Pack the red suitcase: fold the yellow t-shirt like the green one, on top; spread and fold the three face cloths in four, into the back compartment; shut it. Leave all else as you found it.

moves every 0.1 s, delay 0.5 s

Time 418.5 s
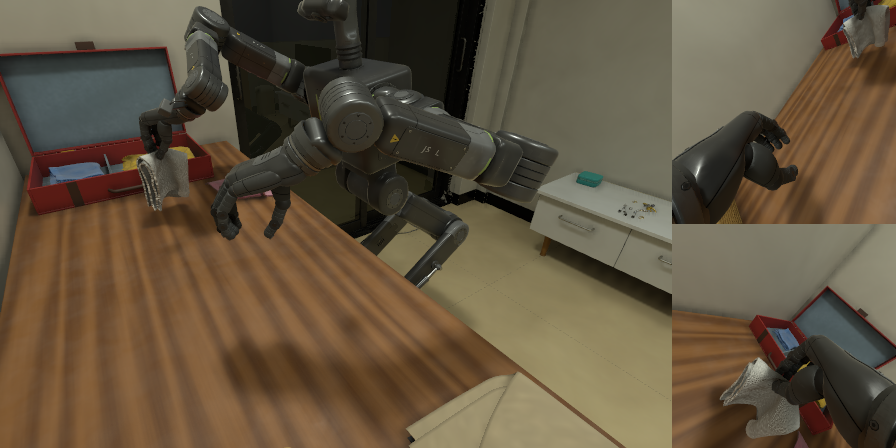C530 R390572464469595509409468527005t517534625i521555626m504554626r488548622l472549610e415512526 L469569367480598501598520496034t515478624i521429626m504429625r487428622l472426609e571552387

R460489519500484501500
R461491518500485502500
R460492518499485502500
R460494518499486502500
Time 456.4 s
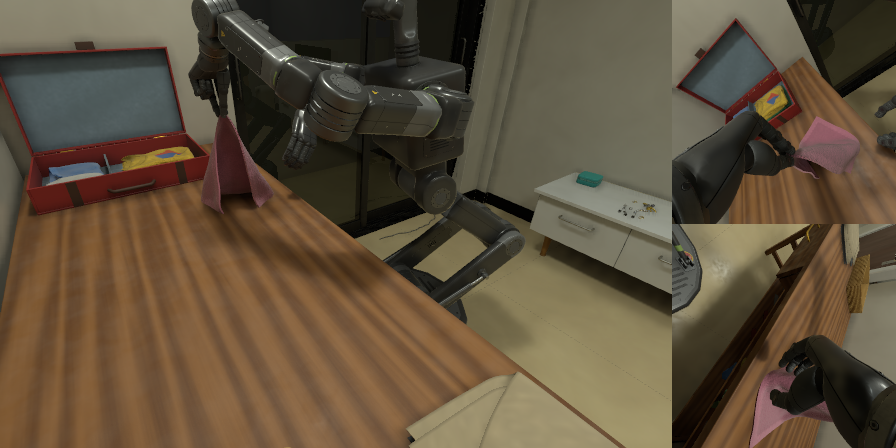C530 R469593501442581506531529410036t515521624i521573625m504572625r488573622l473575609e453538588 L432551474503600496559495419000t514463626i523451625m507447627r490457556l478458551e501536417

R498494500 L501472494499495499500
R498494500497500500500 L501468492499494499500
R498494499497500500500 L500469492498494499500
R497495499 L500470490498493499500
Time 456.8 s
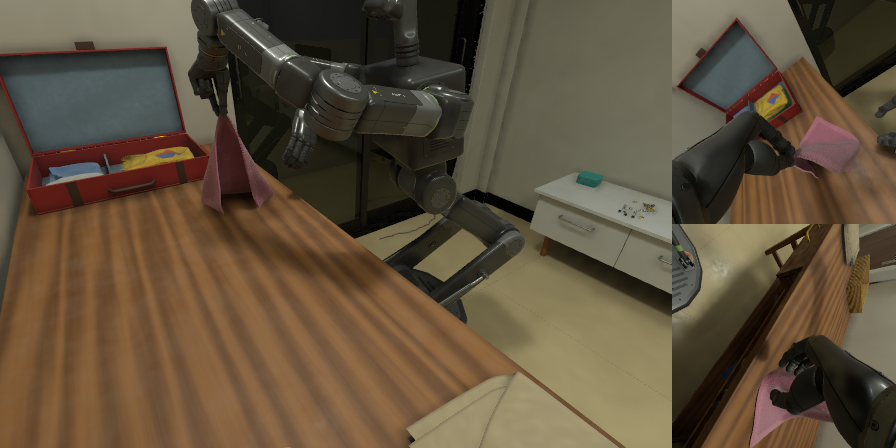C530 R469593501442581506531529410036t515521624i521573625m504572625r488573622l473575609e453538588 L432550473503600496559495420000t514463626i523451625m507447627r490457556l478458551e501536417

R497494499498500501500 L500472489498491499500
R497494499497500501500 L501477488499488500500
R498494499 L501482489500487500500
R498494500497501500500 L502485488500486501500
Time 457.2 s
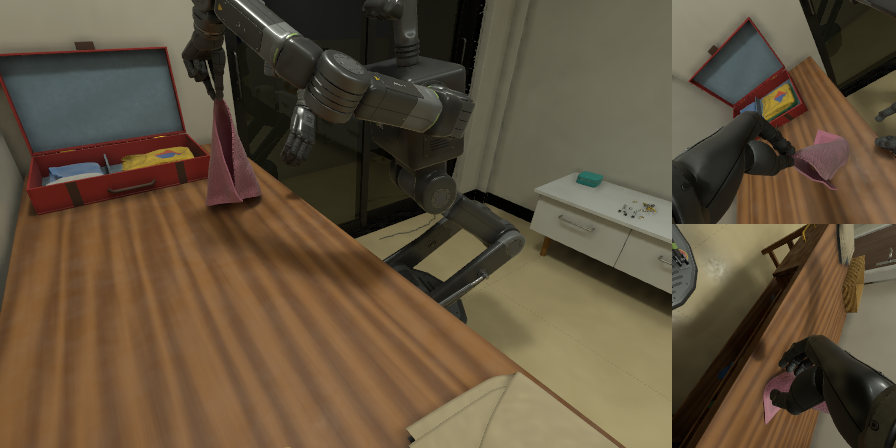C530 R468591501442581504531527409036t515521624i521573625m504572625r488573622l473575609e453538589 L432539471505600495565493424000t514463626i523451625m507447627r490457556l478458551e501528420

R498494499 L502486489500486501500
R497494499497500500500 L502488489500485501500
R497494499498500501500 L502489489500485501500
R497494500497500501500 L502489489500485501500e509491496
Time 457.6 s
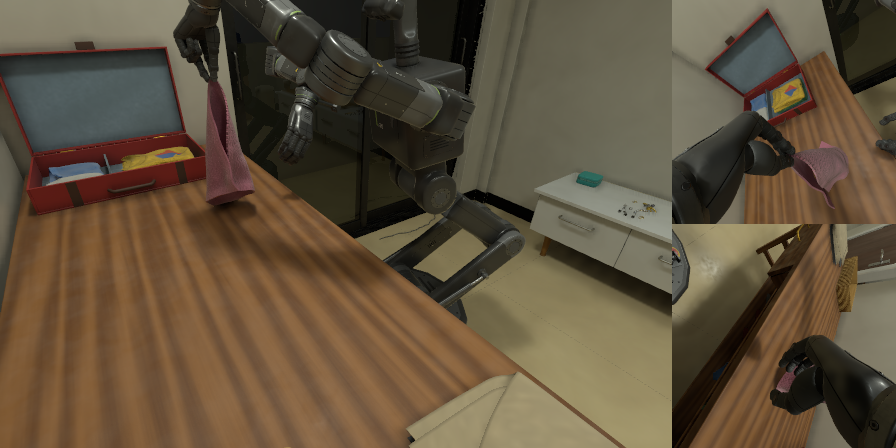C530 R466589501441581501531523408036t515521624i521573625m504572625r488573622l473575609e453538591 L431530466507600494574491434000t513463626i523451625m507447627r490457556l478458551e502521423

R498494500 L503490490501486502500
R498494500497500500500 L503491491501486501500
R497494499 L502493491500486501500
R497495499497500501500 L501494491500486501500
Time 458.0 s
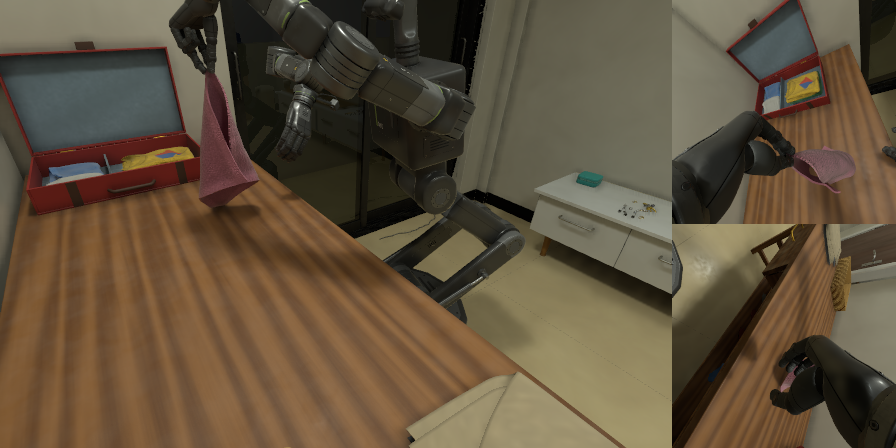C530 R465587500441581498530520407036t515521624i521573625m504572625r488573622l473575609e454538593 L431525462507600496586492449000t513463626i523451625m507447627r490457556l478458551e504518421

R497495499497501501500 L501495492500486501500
R498494500 L502496493500485501500
R497494499498500500500 L502498494500486501500
R497494499497500501500 L501498494500486501500
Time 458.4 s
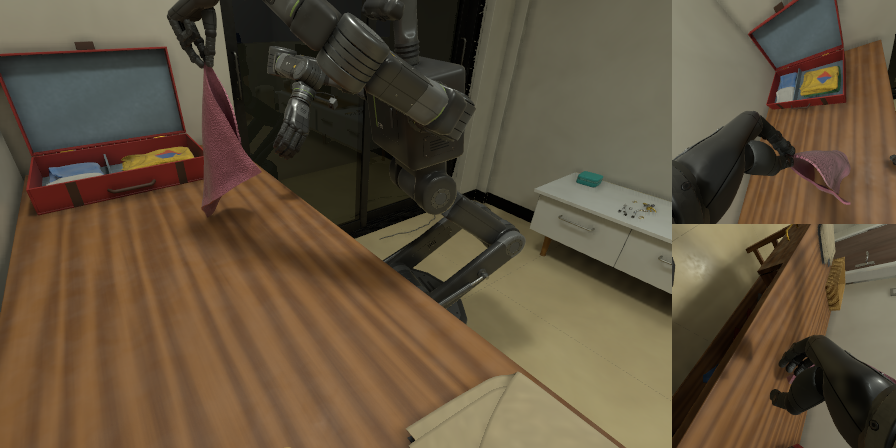C530 R464585500441580496530517406036t515521624i521573625m504572625r488573622l473575609e455538595 L432521458506600498594494467000t513463626i523451625m507447627r490457556l478458551e508515419

R497494499497500501500 L501498493500486501500
R498494500497500501500 L501498494500485501500
R497494500 L501498494500485501500e504494501
R498494500498500500500 L501498495499485501500e503493503
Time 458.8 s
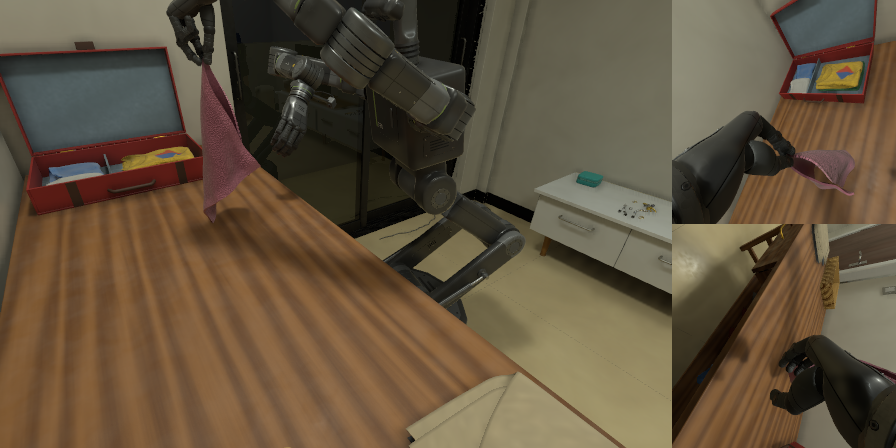C530 R462583500440580494529515405036t515521624i521573625m504572625r488573622l473575609e455539597 L432520455505600499599495487000t512463626i523451625m507447627r490457556l478458551e510513419

R497493499497500500500 L501498495499486501500e503493503
R497494499 L501498496499486501500
R497495499497500501500 L501499495500486501500
R498494499497501501500 L501498495500485501500
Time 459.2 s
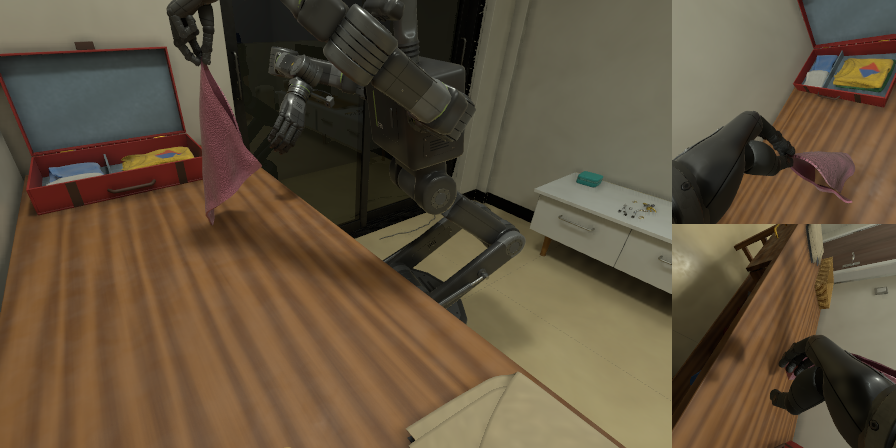C530 R461581499439579491529511405036t515521624i521573625m504572625r488573622l473575609e456539599 L432520452504600500600496506000t512463626i523451625m507447627r490457556l478458551e511512418

R498494500 L501498495500485501500
R498494500498500500500 L501498496499486501500
R497494499497500500500 L501499497500486501500
R497494499497500500500 L501499497500486501500
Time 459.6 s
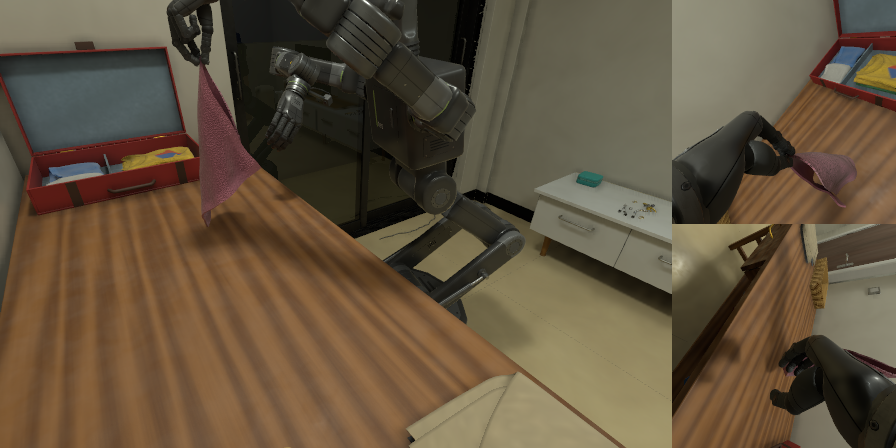C530 R460579499440579488529508405036t515521624i521573625m504572625r488573622l473575609e456539600 L432520451503600500597497523000t512463626i523451625m507446627r490457556l478458551e512509419

R497494499497500501500 L501498497500485501500
R498494500498500501500 L501498497499485500500
R498494499498500501500 L500498498499486500500
R498495499498500500500 L500499499500489501500
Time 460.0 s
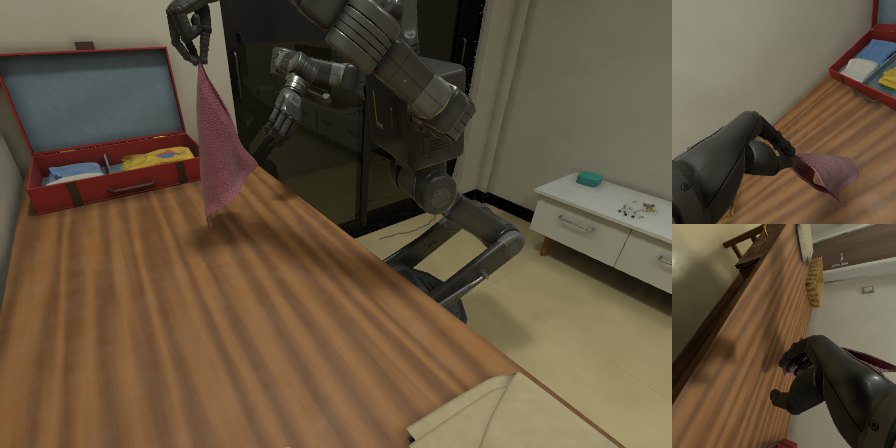C530 R458577498439578486529505404036t515521624i521573625m504572625r488573622l473575609e457539602 L431519448501600500590499544000t511463626i523451625m507446627r490457556l478458551e512508421

L501499499500492501500
R500498500
hold
L501499500i499505498
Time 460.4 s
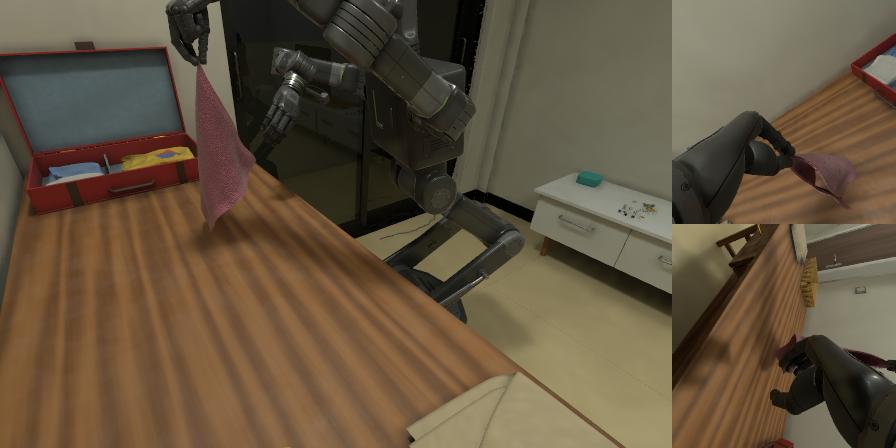C530 R457575498438577483528502404036t515521624i521573625m504572625r488573622l473575609e457540603 L431519447501600500579500561000t511463626i523452625m508446627r490457556l478458551e511506424

hold
hold
Lt505481494m498510495
hold
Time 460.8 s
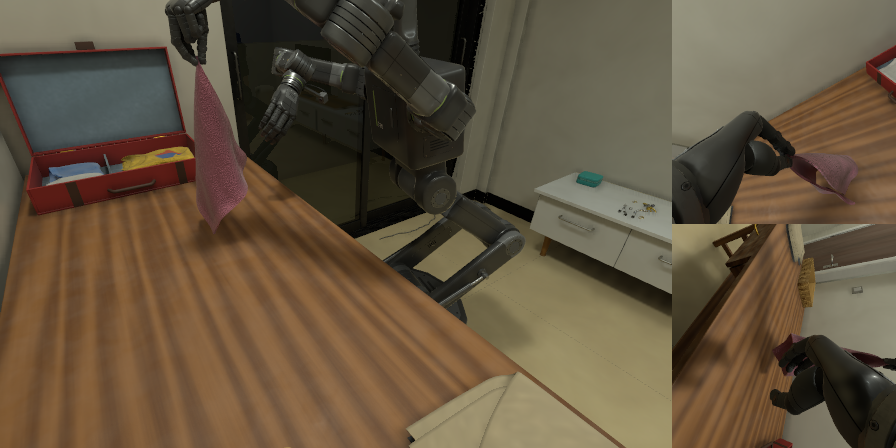C530 R456574498439577482529500404036t515521624i521573625m504572625r488573622l473575609e457540604 L431519447500600500573500568000t511463626i523452625m508446627r490457556l478458551e510506426

hold
hold
hold
hold
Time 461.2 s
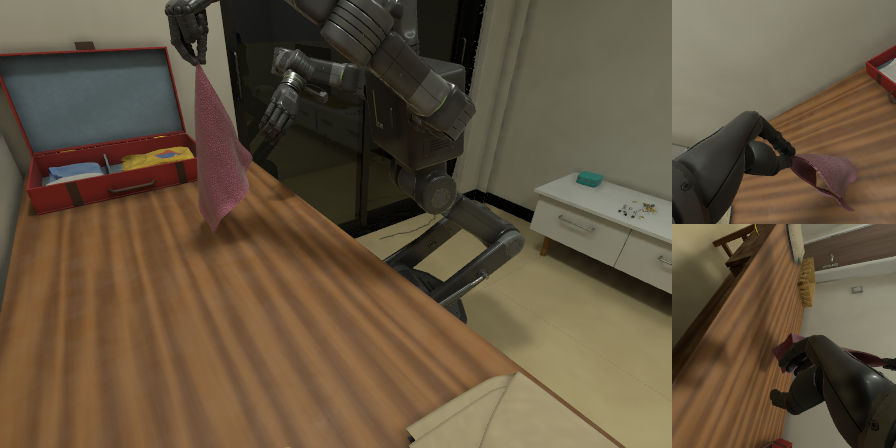C530 R456574498438577482528500404036t515521624i521573625m504572625r488573622l473575609e457540604 L431519447500600500573500568000t511463626i524452625m508446627r490457556l478458551e510506426

hold
hold
hold
hold
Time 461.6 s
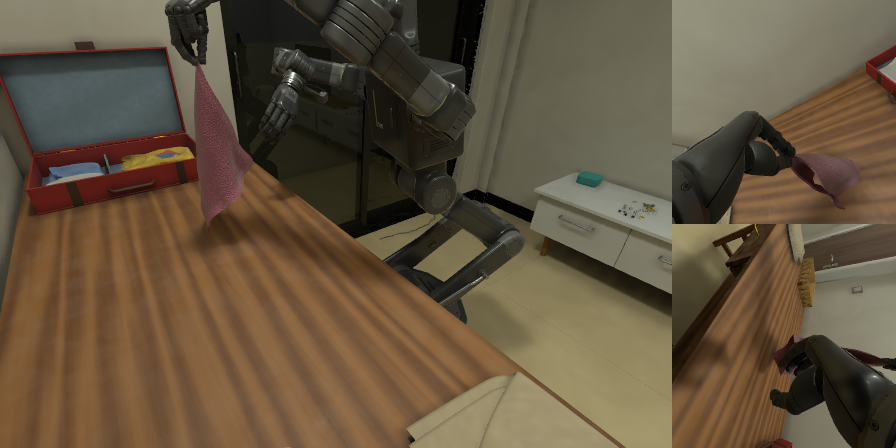C530 R456574498438577482528500404036t515521624i521573625m504572625r488573622l473575609e457540604 L431519447500600500573500568000t511463626i524452625m507446627r490457556l478458551e510506426

hold
hold
hold
hold
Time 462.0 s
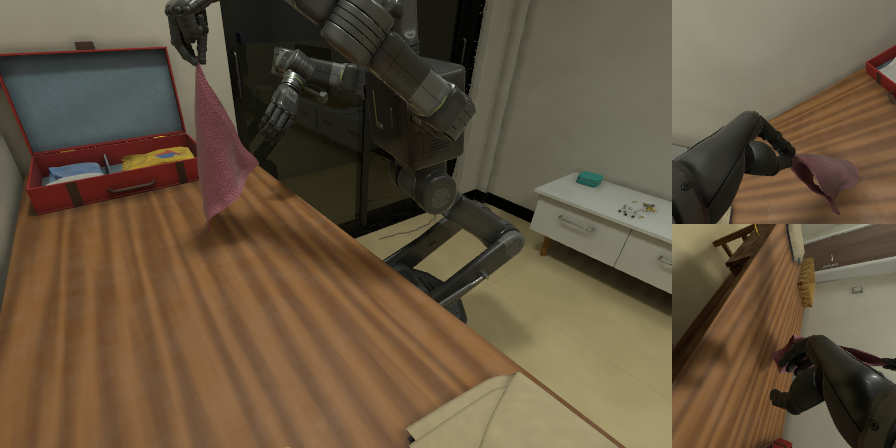C530 R456574498438577482528500404036t515521624i521573625m504572625r488573622l473575609e457540604 L431519447500600500573500568000t511463626i524452625m507446627r490457556l478458551e510506426

hold
hold
hold
hold
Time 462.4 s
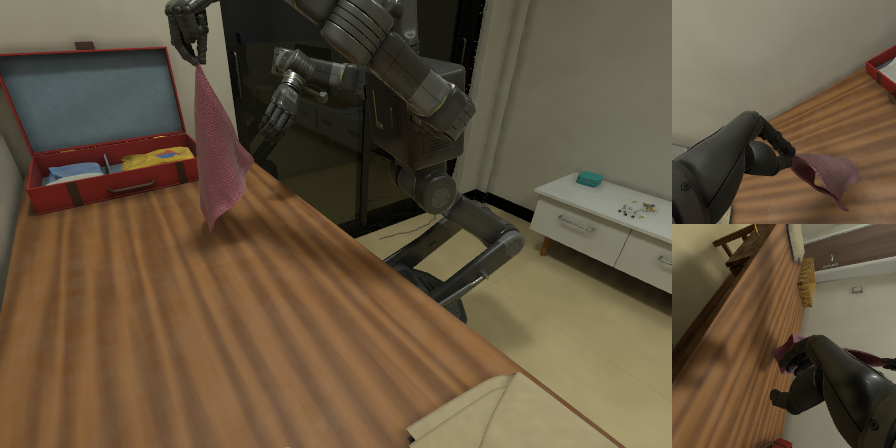C530 R456574498439577482529500404036t515521624i521573625m504572625r488573622l473575609e457540604 L431519447500600500573500568000t511463626i524452625m507446627r490457556l478458551e510506426

hold
hold
hold
hold
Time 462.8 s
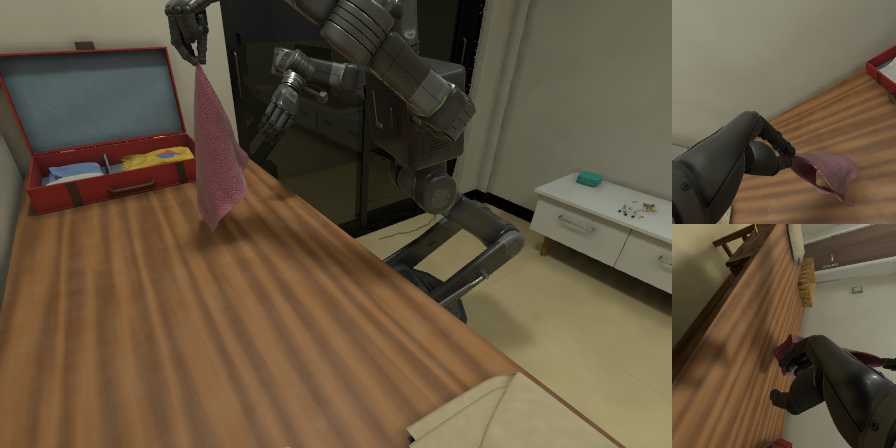C530 R456574498439577482529500404036t515521624i521573625m504572625r488573622l473575609e457540604 L431519447500600500573500568000t511463626i524452625m507446627r490457556l478458551e510506426

hold
hold
hold
hold
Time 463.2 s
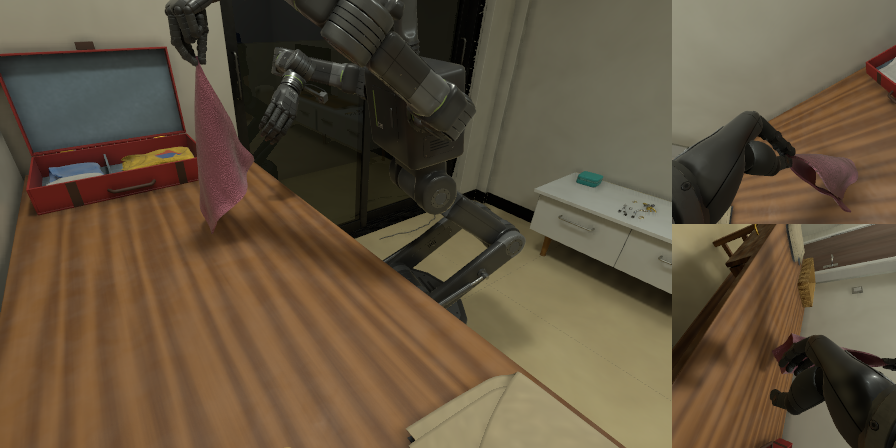C530 R456574498438577482529500404036t515521624i521573625m504572625r488573622l473575609e457540604 L431519447500600500573500568000t511463626i524452625m507446627r490457556l478458551e510506426

hold
hold
hold
hold
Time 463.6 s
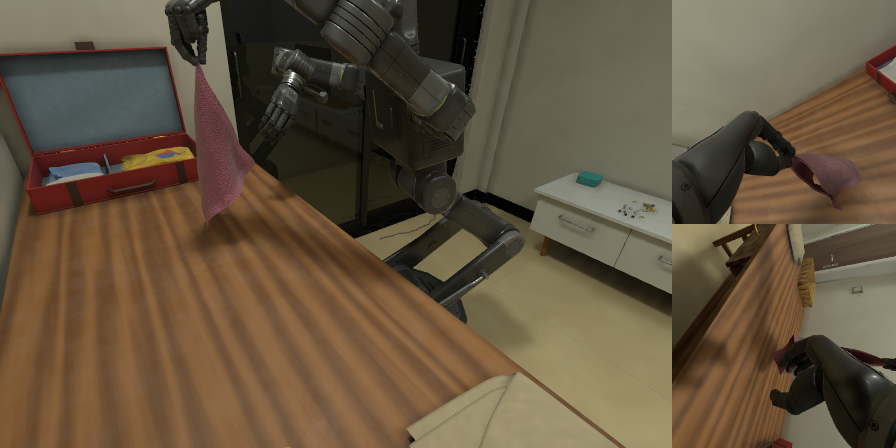C530 R456574498438577482528500404036t515521624i521573625m504572625r488573622l473575609e457540604 L431519447500600500573500568000t511463626i524452625m507446627r490457556l478458551e510506426

hold
hold
hold
hold
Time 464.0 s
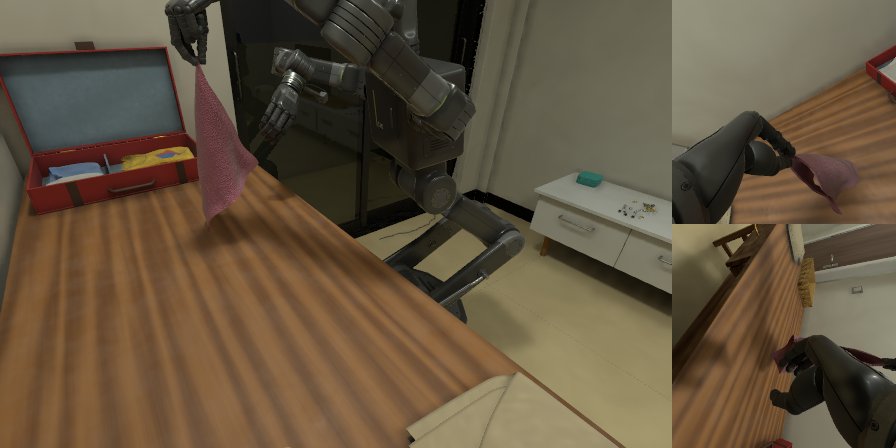C530 R456574498438577482528500404036t515521624i521573625m504572625r488573622l473575609e457540604 L431519447500600500573500568000t511463626i524452625m507446627r490457556l478458551e510506426

hold
hold
hold
hold
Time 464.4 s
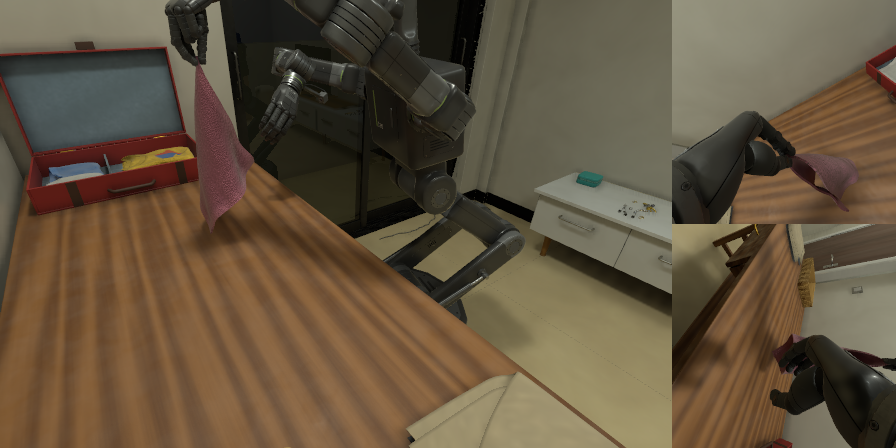C530 R456574498438577482528500404036t515521624i521573625m504572625r488573622l473575609e457540604 L431519447500600500573500568000t511463626i524452625m507446627r490457556l478458551e510506426

hold
hold
hold
hold
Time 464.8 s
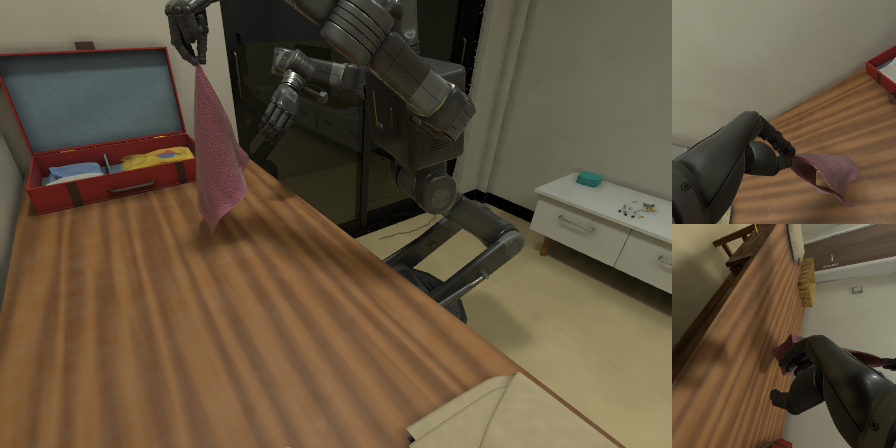C530 R456574498438577482528500404036t515521624i521573625m504572625r488573622l473575609e457540604 L431519447500600500573500568000t511463626i524452625m507446627r490457556l478458551e510506426

hold
hold
hold
hold
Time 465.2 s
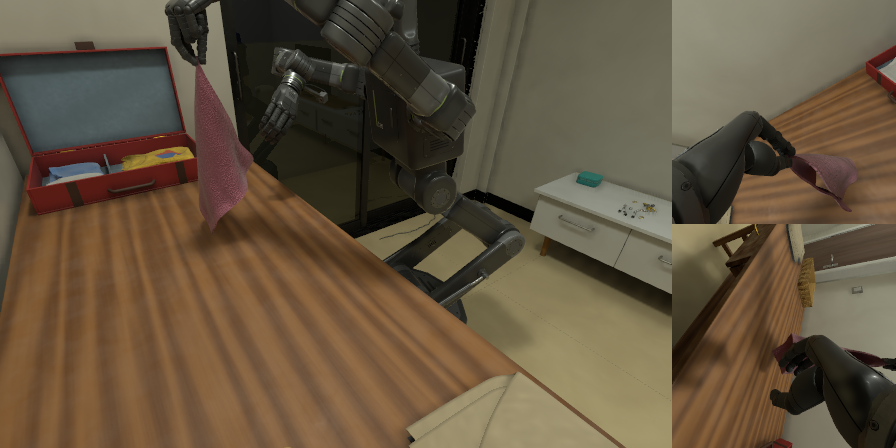C530 R456574498438577482528500404036t515521624i521573625m504572625r488573622l473575609e457540604 L431519447500600500573500568000t511463626i524452625m507446627r490457556l478458551e510506426

hold
hold
hold
hold
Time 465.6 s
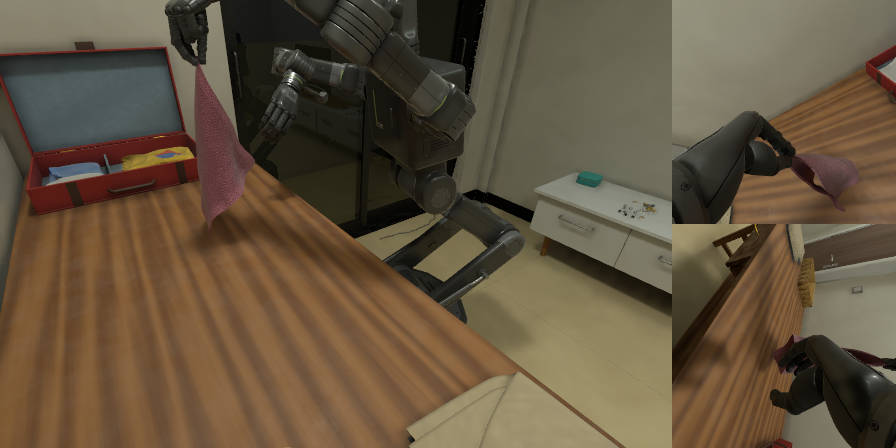C530 R456574498438577482528500404036t515521624i521573625m504572625r488573622l473575609e457540604 L431519447500600500573500568000t511463626i524452625m507446627r490457556l478458551e510506426

hold
hold
hold
hold
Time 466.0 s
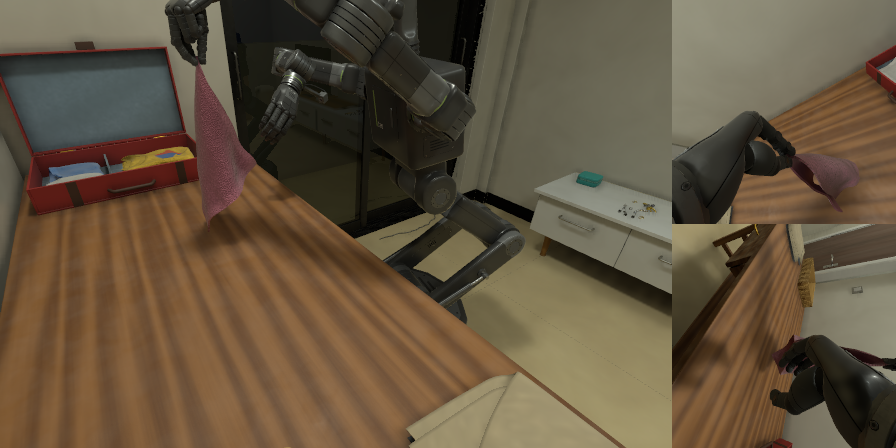C530 R456574498438577482528500404036t515521624i521573625m504572625r488573622l473575609e457540604 L431519447500600500573500568000t511463626i524452625m507446627r490457556l478458551e510506426

hold
hold
hold
hold
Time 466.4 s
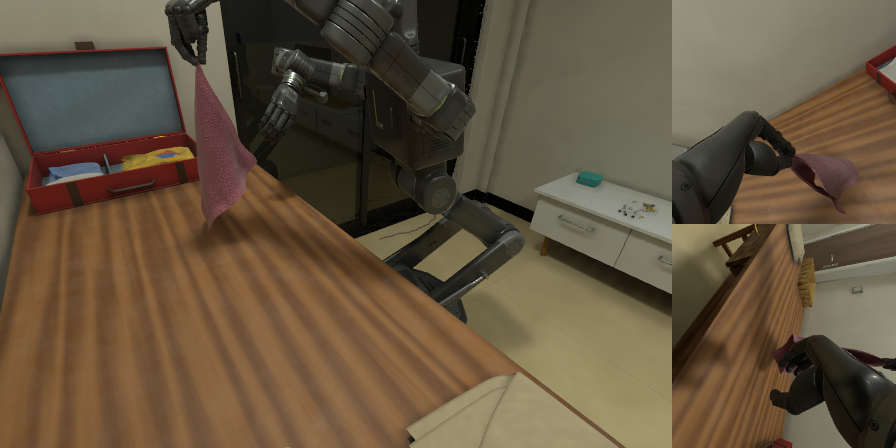C530 R456574498438577482528500404036t515521624i521573625m504572625r488573622l473575609e457540604 L431519447500600500573500568000t511463626i524452625m507446627r490457556l478458551e510506426

hold
hold
hold
hold
